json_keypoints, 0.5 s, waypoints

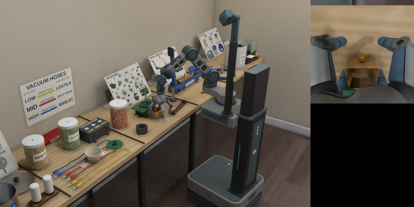R 392 358 51, -3 1 -100, 61 79 -1, 114, tips 0 -62 158, 62 0 158, 0 70 157, -70 0 157. Base. Camera -1193 2016 1280, 63 -63 -45, -71 -70 -1
{"arm": {"points": [395.7, 357.5, 171.1, 351.2, 305.3, 52.1, 432.7, 411.3, 50.3], "thumb": [0.0, -62.5, 157.6], "index": [62.4, 0.0, 157.6], "middle": [0.0, 70.3, 156.9], "ring": [-70.3, 0.0, 156.8]}, "base": [0.0, 0.0, 0.000]}

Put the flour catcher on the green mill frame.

{"arm": {"points": [408.2, 358.9, 171.6, 368.6, 312.7, 52.3, 441.1, 406.9, 51.0], "thumb": [0.0, -62.4, 158.1], "index": [62.4, 0.0, 157.5], "middle": [0.0, 18.4, 147.9], "ring": [-18.4, 0.0, 147.8]}}
